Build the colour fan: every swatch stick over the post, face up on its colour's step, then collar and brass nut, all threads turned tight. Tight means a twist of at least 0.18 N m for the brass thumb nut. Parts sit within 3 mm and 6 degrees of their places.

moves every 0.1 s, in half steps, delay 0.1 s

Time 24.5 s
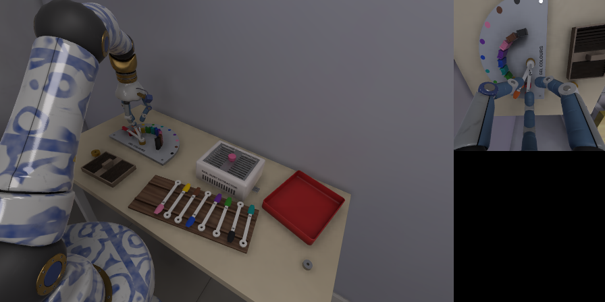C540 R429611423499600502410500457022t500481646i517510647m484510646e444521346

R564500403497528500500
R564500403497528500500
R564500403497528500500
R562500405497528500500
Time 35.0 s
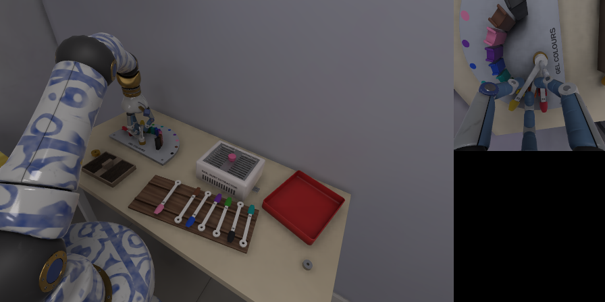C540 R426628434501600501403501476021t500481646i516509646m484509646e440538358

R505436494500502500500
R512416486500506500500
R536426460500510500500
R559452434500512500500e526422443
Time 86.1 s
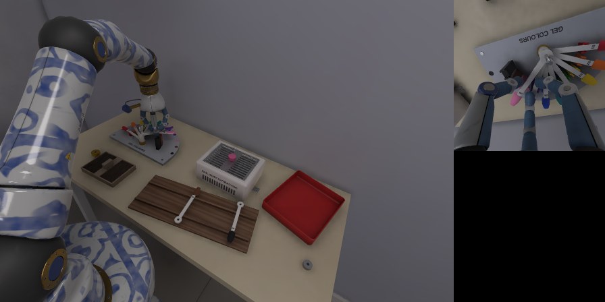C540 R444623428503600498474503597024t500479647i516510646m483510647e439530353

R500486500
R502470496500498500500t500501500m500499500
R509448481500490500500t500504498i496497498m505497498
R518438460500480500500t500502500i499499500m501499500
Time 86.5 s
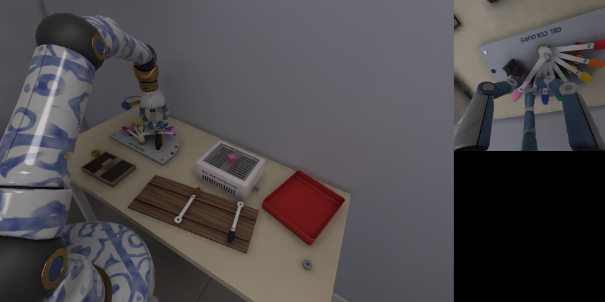C540 R444618428503600498473503596025t500479647i517510646m482510647e439529352

R533452433500472500500t500503499i497498499m503498499
R544478413498470501500t500502499i497499499m502499499
R550492401498470501500t500500501i501501501m499500501
R550498398498470501500t500499501m498501501
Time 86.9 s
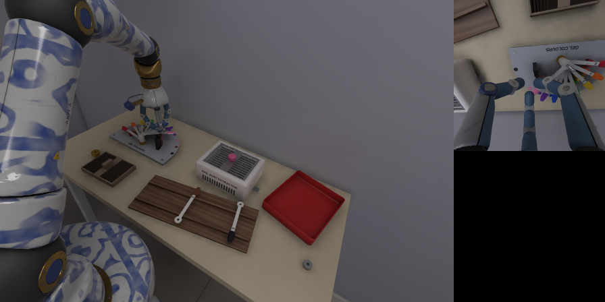C540 R452610413503600500455502589018t500483645i514508645m486508645e442516341

R550500398498470501500
R549500399498470501500
R549500399498470501500
R549500399497470502500
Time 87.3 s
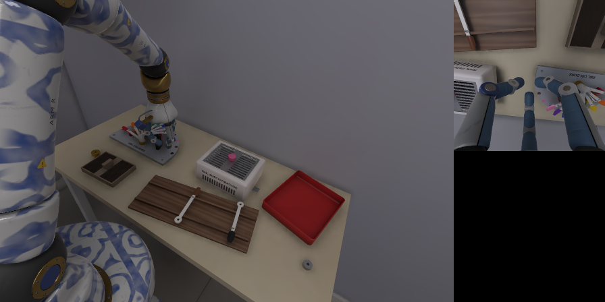C540 R462610392503600501437501577022t500481647i516510647m484509646e448505326

R550500401497470502500
R552500400498470501500
R550502401498470501500
R548510402498470501500
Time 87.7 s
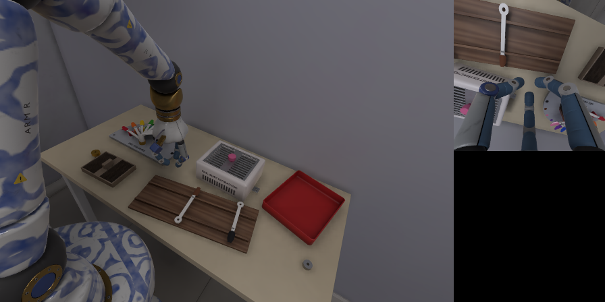C540 R473610372501600501421500562022t500481647i516510647m483509647e450498312

R543534411496470501500
R537558425497470500500
R525570453497474500500
R513568474498478501500e525518539
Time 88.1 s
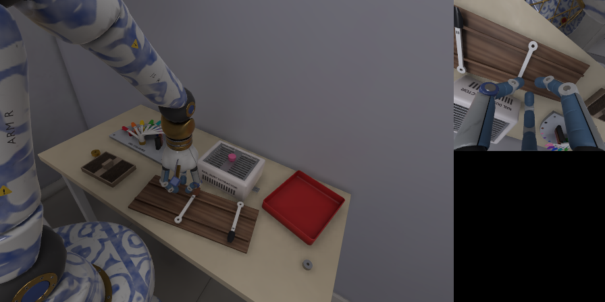C540 R481619355500600501410500544022t500481647i516510647m483509647e453496305

R505554489498486501500
R502534499499492498500
R500514500
R500504500
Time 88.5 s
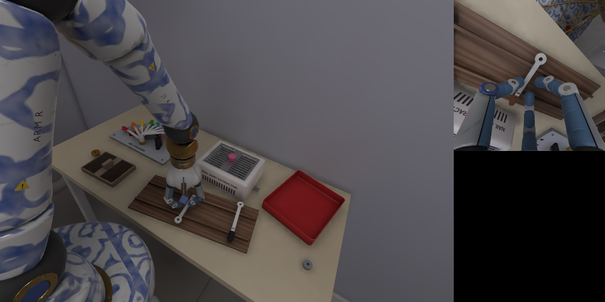C540 R482629353500600499406500535022t500481647i516510647m483509647e457500312

hold
hold
R500508500500502500500
R500516497
R500520497
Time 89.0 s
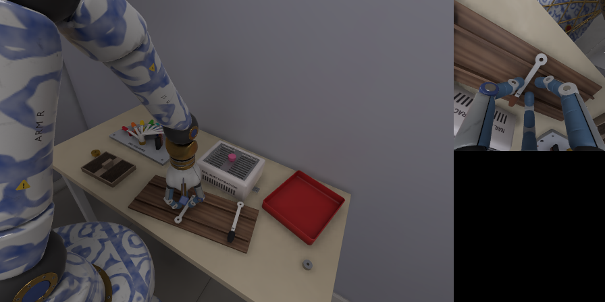C540 R482629353500600500406500535022t500481647i516510647m483509647e457500313

R500518500
R500514500
R500508500t500503500i497498500m502499500
Rt500505500i496497500m504498500
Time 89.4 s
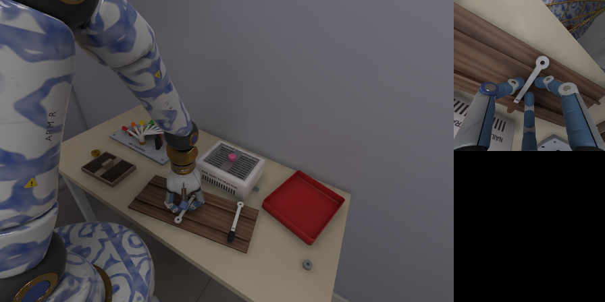C540 R482633352500600499407500536022t500481647i516510647m483509647e459501316

Rt500505500i495497500m504498500
R500500500t500505500i496497500m504498500
Rt500502499i497498499m502498499
Rt500504498i496497497m503497498
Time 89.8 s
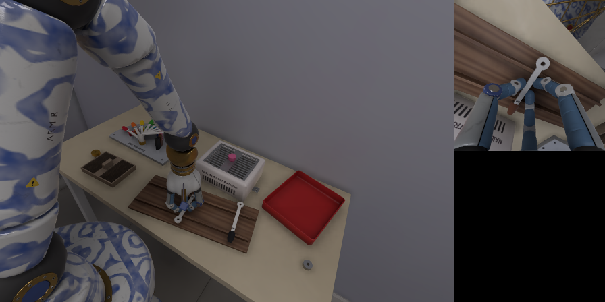C540 R482634352500600500407500536014t500485647i513508647m487508647e459502316

R500498500
R500486500t500504498i498497498
R500468500501502502500i500497499
R498438504501512502500
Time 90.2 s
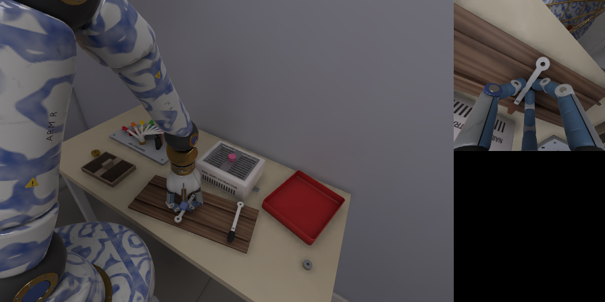C540 R482633352500600500407500536012t500485647i510507646m488508646e459501315

R494416512500522500500
R481410533500532500500
R469420556500540500500
R458446579500544500500
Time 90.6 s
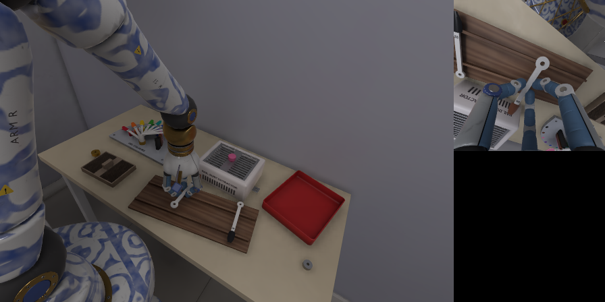C540 R480618355500600500412500548012t500485647i511507646m488508646e452497306

R449474595500544500500m500497499
R445492602500546500500
R446498600501544502500
R446500600501544502500
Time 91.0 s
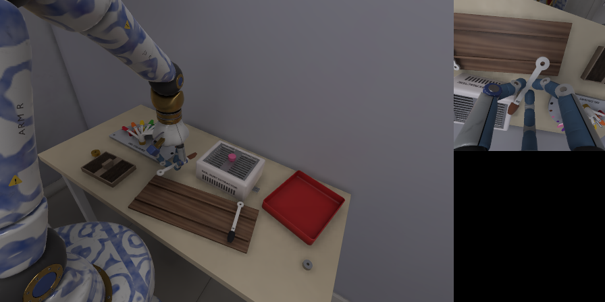C540 R471610374501600500432501573012t500485647i511507646m488507646e450498312

R446500600501544502500
R445500602503546500500e475536569
R446500600503546500500
R444500601502544499500
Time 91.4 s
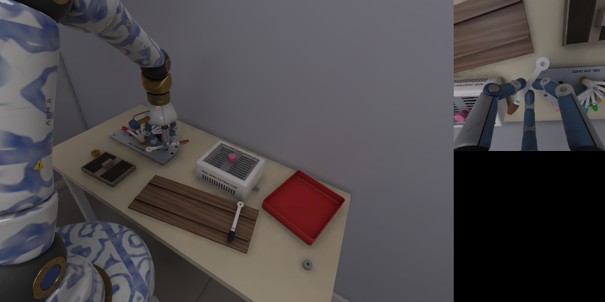C540 R459610394500600499459501591012t500485647i511507646m488507646e446505326

R447500599502544499500
R449500595503542500500
R454502587503538500500
R467510565503530500500
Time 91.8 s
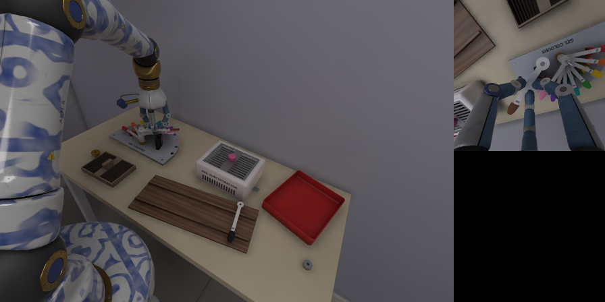C540 R448610414500600499489501599012t500485647i511507646m488507646e441515340

R480520541503520500500
R491518519503510500500
R497510507
R500504500
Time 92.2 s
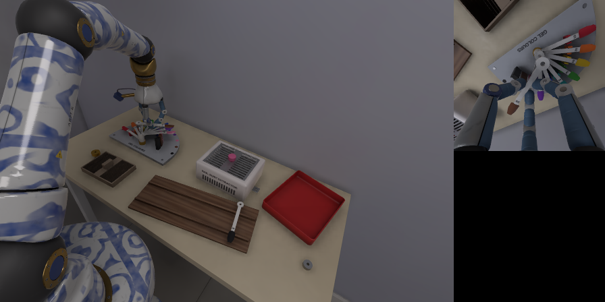C540 R442613424500600499505501600012t500485647i511507646m488507646e438523348

R502504499
hold
hold
hold
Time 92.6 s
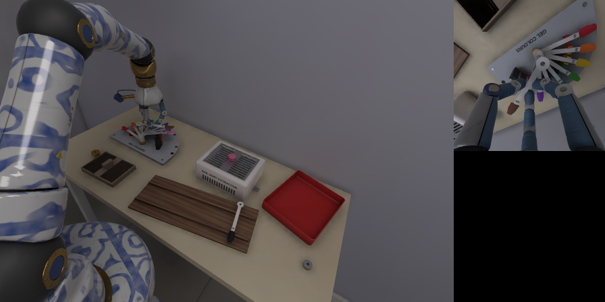C540 R442614424500600500505500600012t500485647i511507646m488507646e438523348

R499502498499500498500
R500506497495500496500
R500508497
R500508500
R500508500
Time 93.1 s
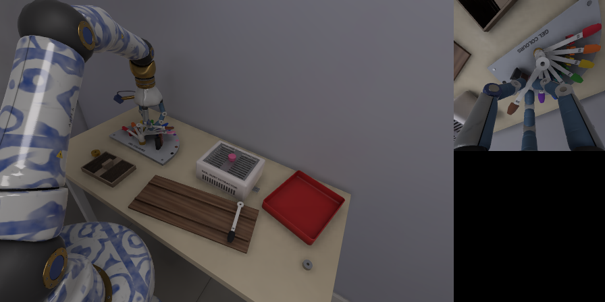C540 R442615424501600498505502600012t500485647i511507646m488507646e437524349

R500508500
R500506500
hold
hold
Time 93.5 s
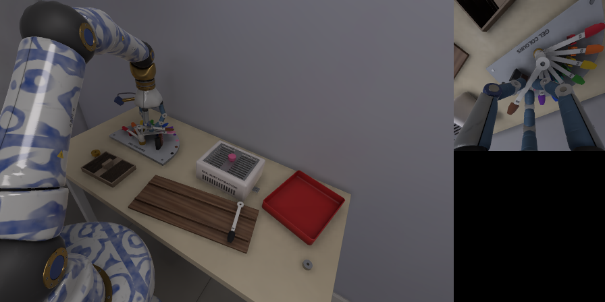C540 R442617424501600498505502600012t500485647i511507646m488507646e437525349

hold
R502506499
R500514500
R500520500
R500520500i500498500
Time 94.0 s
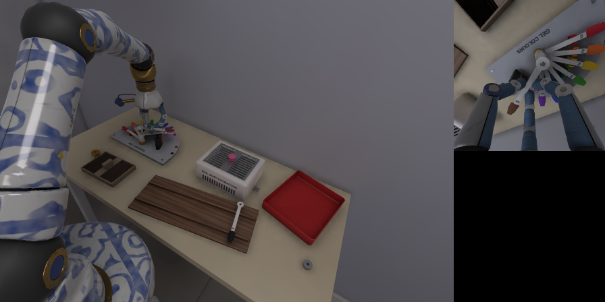C540 R442618424501600498505502600012t500485647i511507646m488507646e437525350

R502514499t500501500i500499500m500499500
R500508500t500499500i501500500m499500500
R500504500t500499500i501501500m499501500
Rt500498500i502501500m498501500
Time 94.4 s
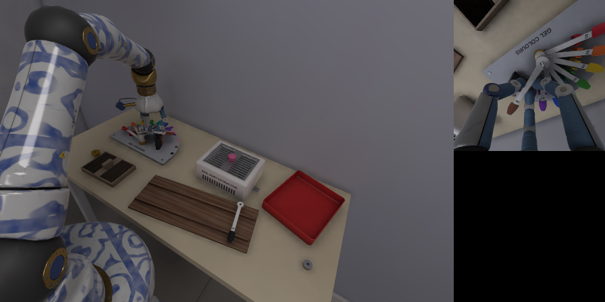C540 R442622424501600498505502600013t500484647i512507646m488508646e437527351

Rt500498500i503501500m497501500
Rt500495499i505502500m495502500
Rt500496499m497502500
Rm498501501
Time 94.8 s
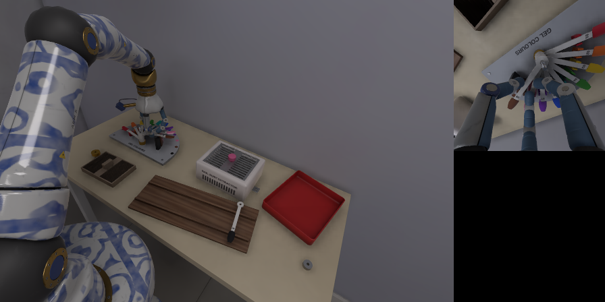C540 R442622424501600498505502600020t500481647i515509646m485509646e437527351

R500498500i502501500
R500486500498502501500m499500500
R504470495498506501500t500502500i499499500m501499500
R518450480500518500500t500503499i497498499m504498498
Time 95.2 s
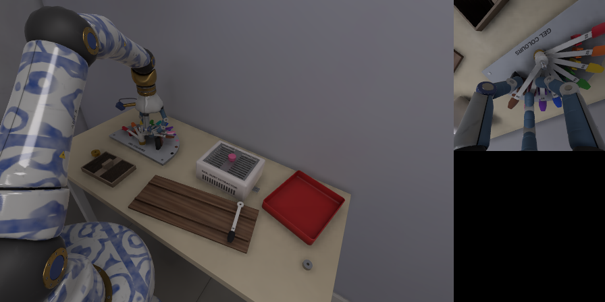C540 R442621424501600497506503600025t500479646i518510646m483510647e437526351

R535440463502532499500t500501500i499499500m501500500
R556454441500542500500t500502499i498499499m503499499
R572480425500546500500i498499499m503498499
R579496417500546500500t500500501i500500501m500499500
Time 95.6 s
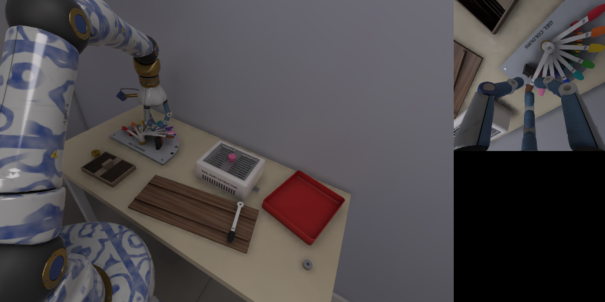C540 R449611417501600498525502597021t500481646i516509646m485509646e439518343

R579498415500546500500t500501500i498499500m502499500e515460452
R579500417500546500500i498499499m502499499e513466456
R579500417500546500500t500500501i501501500m497502501
R579500417500546500500t500499501
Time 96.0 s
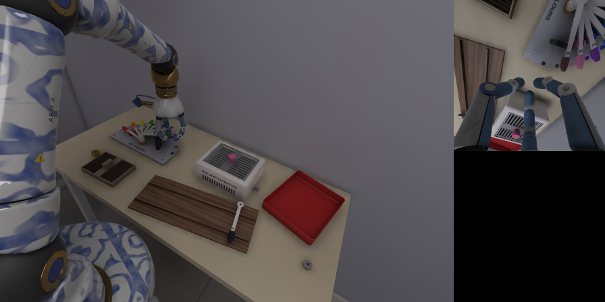C540 R465610400500600498556501583017t500482646i514508645m487508645e443509333

R579498417500544500500
R579498417500544500500m499501501
R579500417500546500500i501500501
R578500416497546500500
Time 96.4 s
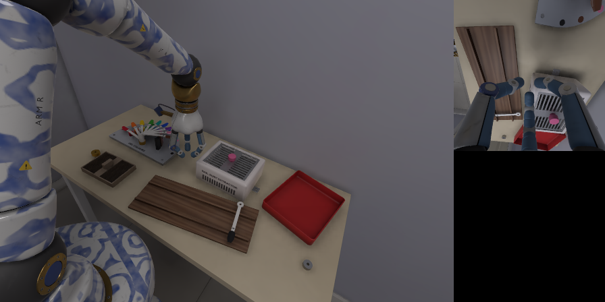C540 R482610383499600500579501561022t500481647i516509646m483510646e447504324

R578500416499546498500
R576500417499546498500
R577500419500546500500
R580502419500544500500
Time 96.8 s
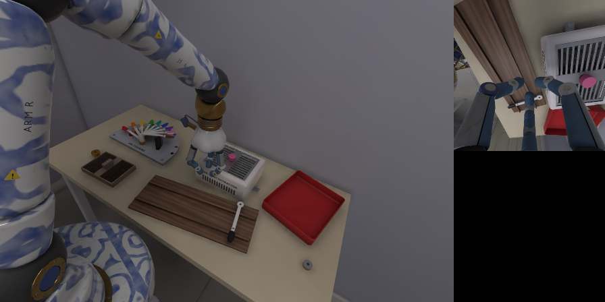C540 R498610365499600500595501531022t500481647i517509647m484510647e452501318

R579510417499544498500
R570530426499544498500e528512515
R558554437499544498500
R539570458499540498500
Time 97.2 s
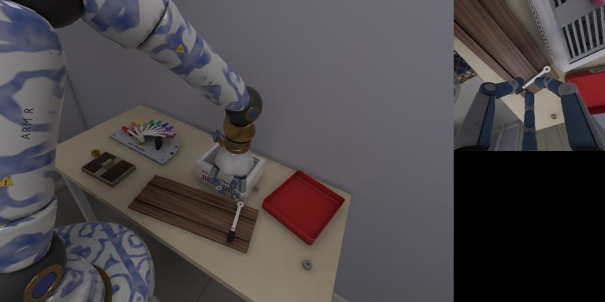C540 R514613349499600500600501499022t500481647i517509647m484510647e458502317

R523572477499534498500
R509556491500522497500
R503536498500512497500
R499514498
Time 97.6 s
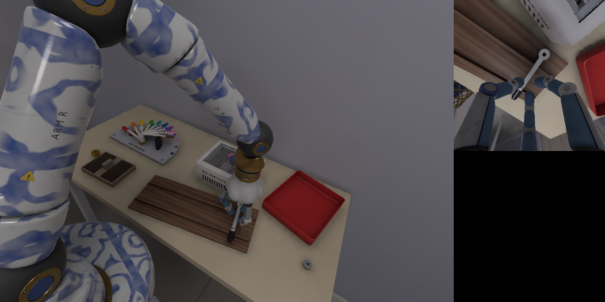C540 R520627343500600500597500475022t500481647i517509647m484510647e465508324

R498504501500500500500
hold
hold
R501508502
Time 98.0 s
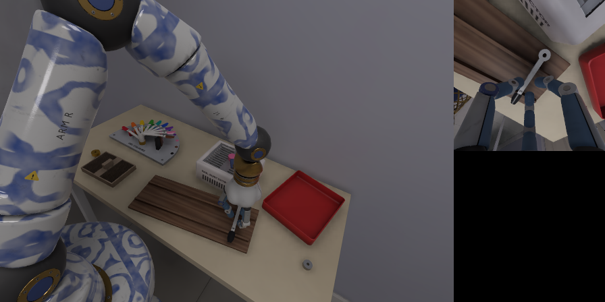C540 R520629343500600500596500473022t500481647i517509647m484510647e465508325

R501516502
R501520502
R500520500
R500514500
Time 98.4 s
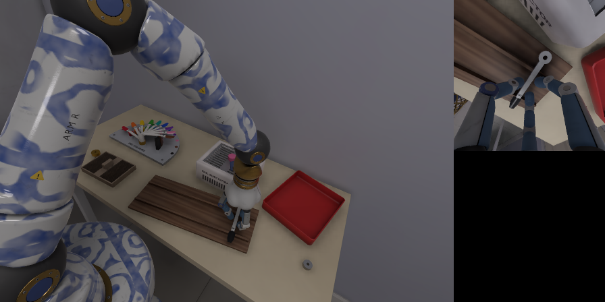C540 R520632343500600500596500473022t500481647i517509647m484510647e467510326

R500508500t500503500i497499500m503498500
R500504500t500505500i496498500m505497500
Rt500505500
hold
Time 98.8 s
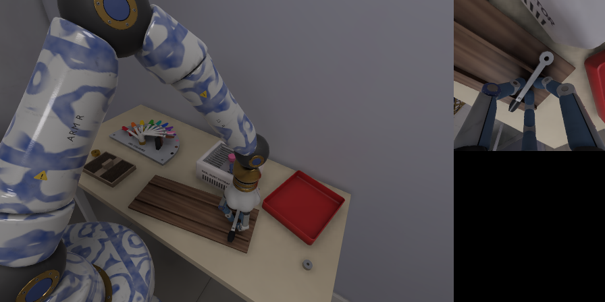C540 R520634343500600500596500473015t500484647i513508647m487508647e468511327

Rt500503498i497497498m504497497
hold
R500498500t500505498i496497498m504496498
R500486500m502497499
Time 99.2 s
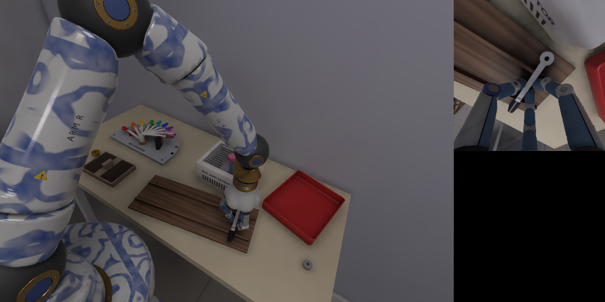C540 R520634343500600500596500473012t500485647i512507646m489507646e468511327

R500466500
R497436502500492500500
R490414510500480500500
R471410528500470500500i499496499
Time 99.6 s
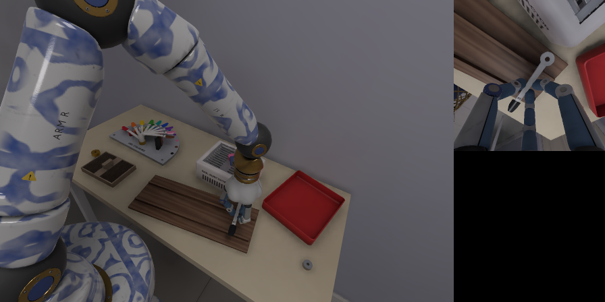C540 R520625344500600500597500477011t500485647i510507646m489507646e465507324

R453422548498462501500
R434448566498458501500
R425474578498458501500i497498499m503497499
R418492582500458500500
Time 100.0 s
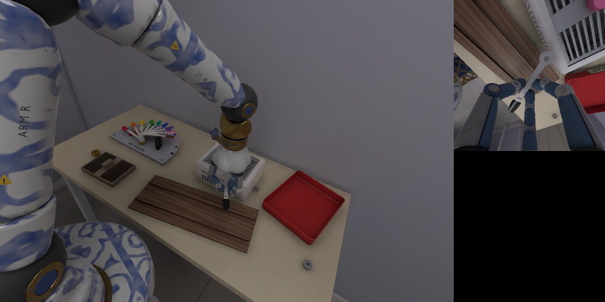C540 R509611354500600500600500504011t500485647i511507646m490507646e455501316

R418498582501458502500
R418500582501458502500
R420500584501458502500
R420500584500458500500
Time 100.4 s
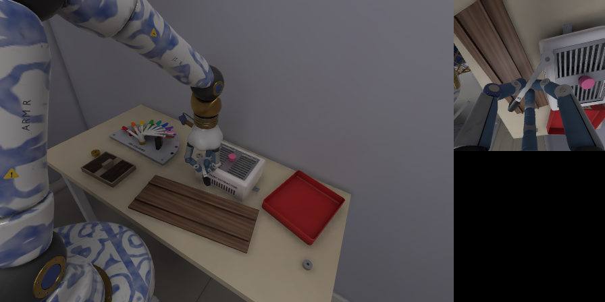C540 R492610371500600500594500534010t500485647i510507646m490507646e450501319

R418500582500460500500
R418500582501460502500i499496499e474518536
R420500584501458502500
R418500582501458502500
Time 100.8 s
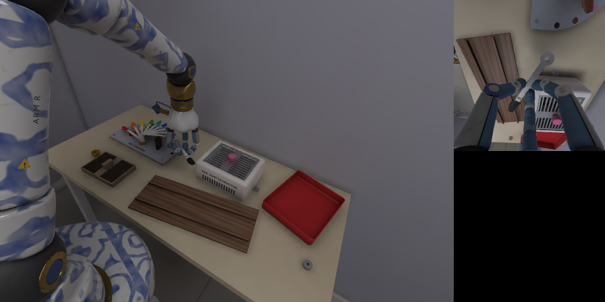C540 R475610389500600500580500560010t500485647i510507646m490507646e445504325

R418500582500458500500i498498498
R418500582500458500500
R421500583503460500500
R423500579503462500500
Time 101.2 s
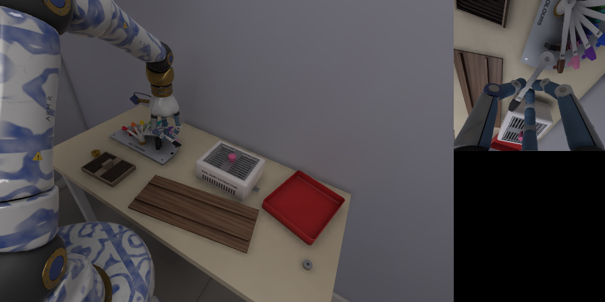C540 R458610406500600499558501581010t500485647i510507645m490507646e440510334

R430502571501464502500
R446510553501472502500
R469518532501480502500
R486516515
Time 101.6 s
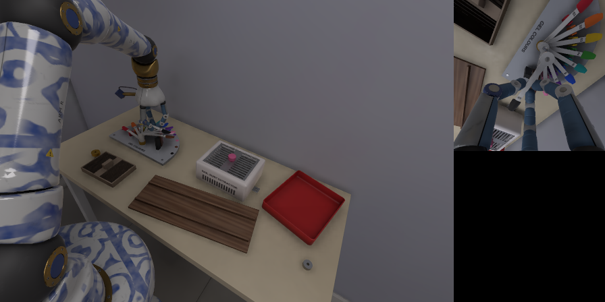C540 R445612419500600499538501592010t500485647i509507645m490507646e437518343

R496512505
R500506500502500499500
R502502499
R502500499
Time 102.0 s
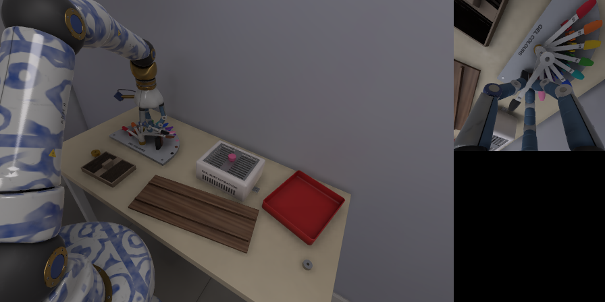C540 R444614420500600500535500594010t500485647i509507645m490507646e436520345

hold
hold
hold
R500504500495498496500
R499506498493498493500
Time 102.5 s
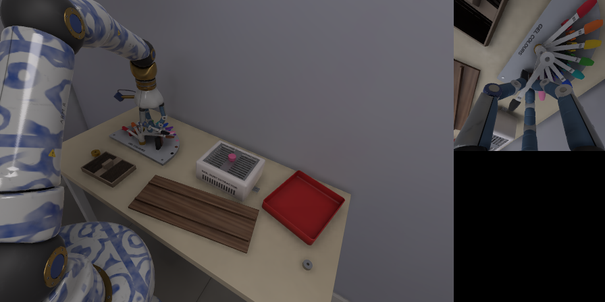C540 R444614420500600500535500594010t500485647i509507645m490507646e436520345

R499508498494498495500i499497500
R500508497
R500510500
R500510500
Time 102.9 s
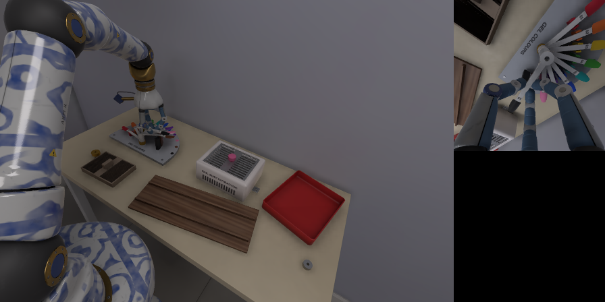C540 R444616419503600496534502594010t500485647i510507646m490507646e435522347

hold
hold
hold
R500504500
R500508500500502500500
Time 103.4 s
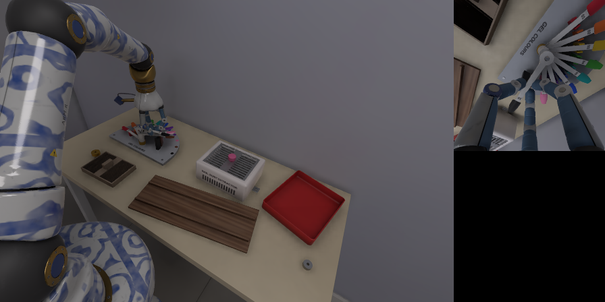C540 R444617419503600496534502594010t500485647i510507646m491507646e435522347

R500512500
R500514500t500503499m502498499
R500512500t500501500i500499500m501499500
R500508500t500499500i501500500m499500500
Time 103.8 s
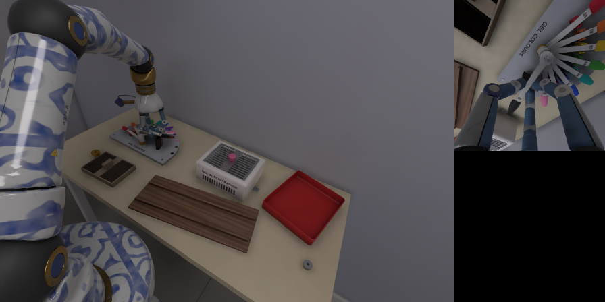C540 R444619419503600496535503594010t500485647i510507646m491507646e435523348

Ri501501500m498501500
Rt500498500i502501500m498501500
Rt500498500i503502500m497501500
Rt500495499i506503500m494503500
